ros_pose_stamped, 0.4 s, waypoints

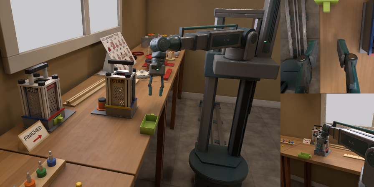R 554 -413 104, 35 2 -94, 5 -100 0, 36. Base. Camera 1564 -239 508, -90 -22 -37, -24 97 2
pose: {position: {x: 0.5540, y: -0.4127, z: 0.1043}, orientation: {x: -0.984, y: -0.024, z: -0.176, w: 0.007}}
gripper: {position: 0.0360}
base: {forward: 0.0000, left: 0.0000, turn_left: 0.000}

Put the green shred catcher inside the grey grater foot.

pose: {position: {x: 0.6120, y: -0.4088, z: 0.0717}, orientation: {x: -0.984, y: -0.025, z: -0.174, w: 0.006}}
base: {forward: -0.0002, left: 0.0000, turn_left: 0.000}
